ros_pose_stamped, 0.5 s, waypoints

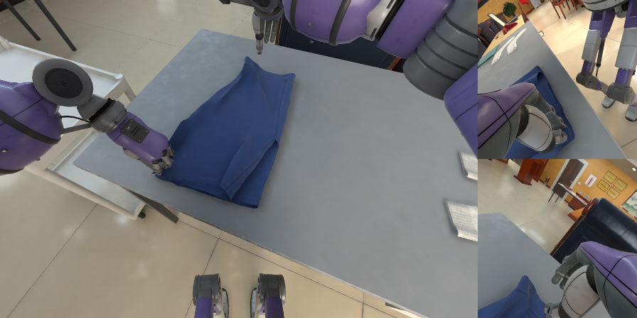R 720 -62 895, 13 -3 -99, 97 -20 14, 30, tips 15 24 124, 21 69 126, 4 69 125, -13 69 122. L 389 194 787, 3 7 -100, 35 93 7, 0, tips 17 -42 123, 22 -54 127, 4 -48 125, -12 -47 121. Base. Head 0 60. Camera 180 0 1190, 50 0 -87, 0 -100 0
right_pose: {position: {x: 0.7205, y: -0.0624, z: 0.8948}, orientation: {x: 0.775, y: 0.628, z: 0.043, w: 0.054}}
right_gripper: {position: 0.0302}
right_thumb: {thumb_x: 0.0153, thumb_y: 0.0242, thumb_z: 0.1242}
right_index: {index_x: 0.0212, index_y: 0.0695, index_z: 0.1256}
right_middle: {middle_x: 0.0038, middle_y: 0.0693, middle_z: 0.1250}
right_ring: {ring_x: -0.0128, ring_y: 0.0693, ring_z: 0.1219}
left_pose: {position: {x: 0.3885, y: 0.1937, z: 0.7870}, orientation: {x: 0.181, y: 0.983, z: 0.034, w: 0.007}}
left_gripper: {position: 0.0000}
left_thumb: {thumb_x: 0.0174, thumb_y: -0.0419, thumb_z: 0.1232}
left_index: {index_x: 0.0222, index_y: -0.0537, index_z: 0.1267}
left_middle: {middle_x: 0.0041, middle_y: -0.0480, middle_z: 0.1246}
left_ring: {ring_x: -0.0124, ring_y: -0.0469, ring_z: 0.1215}
base: {forward: 0.0000, left: 0.0000, turn_left: 0.000}
head: {pan: -0.001, tilt: 1.049}

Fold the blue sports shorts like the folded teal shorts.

right_pose: {position: {x: 0.6505, y: -0.0524, z: 0.8948}, orientation: {x: 0.705, y: 0.706, z: 0.044, w: 0.046}}
right_gripper: {position: 0.0303}
right_thumb: {thumb_x: 0.0153, thumb_y: 0.0239, thumb_z: 0.1243}
right_index: {index_x: 0.0209, index_y: 0.0702, index_z: 0.1252}
right_middle: {middle_x: 0.0037, middle_y: 0.0700, middle_z: 0.1249}
right_ring: {ring_x: -0.0133, ring_y: 0.0702, ring_z: 0.1223}
left_pose: {position: {x: 0.3887, y: 0.1946, z: 0.7875}, orientation: {x: 0.180, y: 0.983, z: 0.035, w: 0.007}}
left_thumb: {thumb_x: 0.0216, thumb_y: -0.0813, thumb_z: 0.0984}
left_index: {index_x: 0.0175, index_y: -0.0224, index_z: 0.1104}
left_middle: {middle_x: 0.0055, middle_y: -0.0363, middle_z: 0.1182}
left_ring: {ring_x: -0.0121, ring_y: -0.0471, ring_z: 0.1220}
base: {forward: 0.0001, left: 0.0001, turn_left: 0.000}
head: {pan: -0.001, tilt: 1.047}
